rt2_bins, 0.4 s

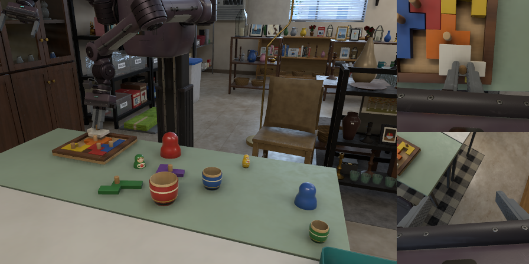R 302 -511 391, 64 22 -73, 54 -81 23, 110. L 380 -88 60, 34 0 -94, 0 -100 0, 13. Base. Camera 1236 663 446, -87 -34 -36, -37 93 0

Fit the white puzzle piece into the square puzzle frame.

0 128 128 128 128 128 128 0 128 129 122 128 128 128 255 128 128 128
